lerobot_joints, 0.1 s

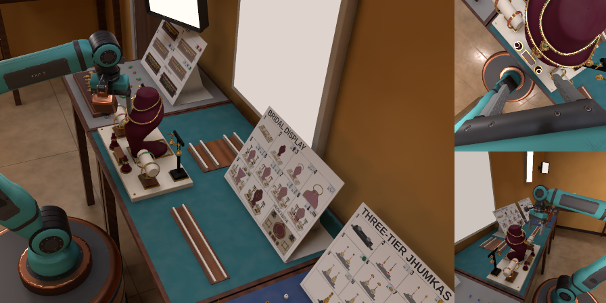R joints -17 -32 113 7 96 115, 309 102 257, 2 13 -99, 99 -13 1, 90. Camera 473 -1267 1125, 12 79 -60, 99 -11 6
{"j1.pos": -16.8, "j2.pos": -32.4, "j3.pos": 113.2, "j4.pos": 6.9, "j5.pos": 95.6, "j6.pos": 115.0, "grip.pos": 82}

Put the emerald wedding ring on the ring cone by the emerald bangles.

{"j1.pos": -26.1, "j2.pos": -28.5, "j3.pos": 105.3, "j4.pos": 1.9, "j5.pos": 101.2, "j6.pos": 131.9, "grip.pos": 100}
